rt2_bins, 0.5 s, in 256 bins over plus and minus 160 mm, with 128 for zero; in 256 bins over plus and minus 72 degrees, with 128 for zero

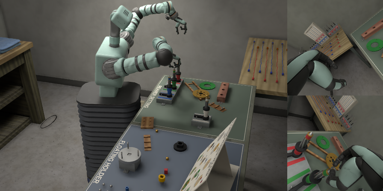R 412 30 1074, 0 0 -100, 99 12 0, 4, tips 14 26 91, 15 48 92, 5 36 60. L 457 334 1207, 0 0 -100, -100 0 0, 19, tips 13 -17 105, 13 -62 105, 5 -36 62. Base. Camera 402 -1897 1952, -9 87 -49, 100 8 -3

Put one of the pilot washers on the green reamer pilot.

0 128 128 119 128 128 128 251 128 128 128 128 128 128 128 128 128 128 128 128 128 128 128 193 128 128 128 128 128 128 128 128 128 128 128 128
